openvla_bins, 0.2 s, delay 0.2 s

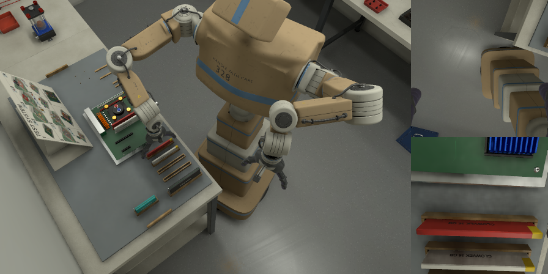R -205 42 1499, 1 46 89, 80 -54 27, 126, tips 0 -83 141, 0 82 142. L 190 122 1098, 1 47 88, -84 -48 26, 126, tips 0 75 146, 0 -74 147. Base. Camera 1388, 0 -47 -88

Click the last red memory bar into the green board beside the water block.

128 128 128 128 128 128 255 128 128 128 128 128 128 128 128 128 128 128 128 255 128 128 128 128 128 128 128 128 128
